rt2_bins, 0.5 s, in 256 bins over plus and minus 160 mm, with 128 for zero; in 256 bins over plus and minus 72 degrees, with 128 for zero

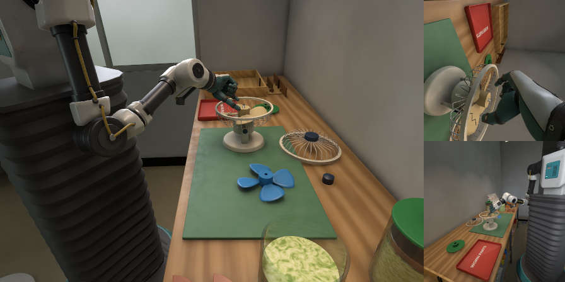R 425 -336 176, 45 -62 -64, 81 58 0, 52, tips 15 1 124, 15 92 125, 6 44 74, -10 40 66, -21 39 59. Base. Camera -258 -802 490, 66 57 -49, 63 -77 -5

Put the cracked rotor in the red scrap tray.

0 136 117 113 128 128 128 158 128 133 128 128 122 128 128 128 128 127 128 128 128 128 128 128 128 128
